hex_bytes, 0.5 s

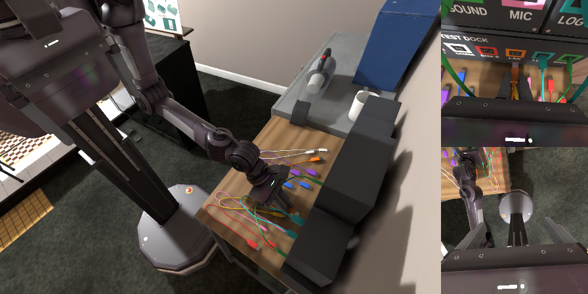R -215 181 242, 0 100 0, -62 0 -78, 110. L 100 603 241, 51 77 -39, -60 0 -80, 13. Base. Camera 676, -12 77 63, 99 16 0

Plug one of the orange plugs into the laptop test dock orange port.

7FB7FF7FE8008008000008827FF882800800800F09800800800
